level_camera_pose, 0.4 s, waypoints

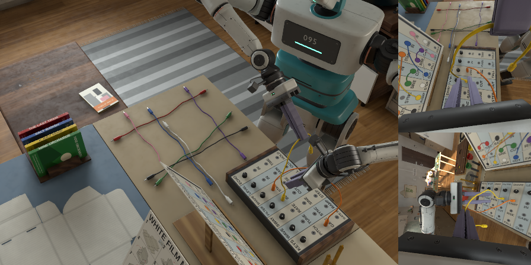R 310 999 879, 45 57 -68, -32 82 48, 2. L 296 1150 818, -38 87 32, 66 1 75, 19. Base. Camera 1325, 0 75 67, 100 0 0
R577750470545557432468582548002 L574787455462587532566501575019 B500500500

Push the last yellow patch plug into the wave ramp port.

R577750470545557432468582548000 L578765453464587534567499574045
